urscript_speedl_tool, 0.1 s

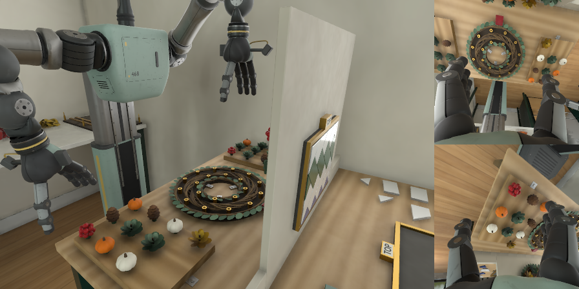R -350 317 485, 15 97 18, 3 -18 98, 126, tips 0 -75 145, 23 74 147, 0 74 147, -23 74 147. L 57 100 715, 0 100 0, -52 0 -85, 126, tips 0 76 145, 23 -74 147, 0 -74 147, -23 -74 147. Base. Camera 470, 0 34 94, 100 0 0

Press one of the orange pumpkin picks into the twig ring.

speedl(in_tool([-0.076, 0.023, 0.081, 0.00, 0.13, -0.65]), a=5) # right
rq_move(0) # right
set_thumb([0.000, 0.000, 0.000]) # right
set_index([0.000, 0.000, 0.000]) # right
set_middle([0.000, 0.000, 0.000]) # right
set_ring([0.000, 0.000, 0.000]) # right
speedl(in_tool([0.000, 0.000, 0.000, 0.00, 0.00, 0.00]), a=5) # left
rq_move(0) # left
set_thumb([0.000, 0.000, 0.000]) # left
set_index([0.000, 0.000, 0.000]) # left
set_middle([0.000, 0.000, 0.000]) # left
set_ring([0.000, 0.000, 0.000]) # left
set_base([0.000, 0.000, 0.00])
